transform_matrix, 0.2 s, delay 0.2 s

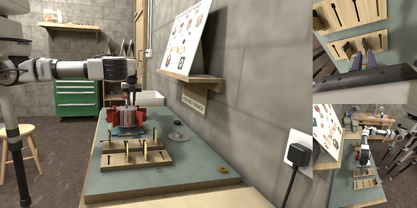R 669 303 113, 0 1 -100, 100 6 0, 17. Base. Camera 632 -762 377, 17 96 -24, 99 -16 3
matrix: -0.061 0.998 -0.001 0.669 0.998 0.061 0.005 0.303 0.005 -0.001 -1.000 0.113; gripper: 0.017
base: 0.000 0.000 0.000

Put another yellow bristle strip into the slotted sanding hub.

matrix: -0.060 0.998 -0.001 0.670 0.998 0.060 0.006 0.303 0.006 0.000 -1.000 0.087; gripper: 0.000
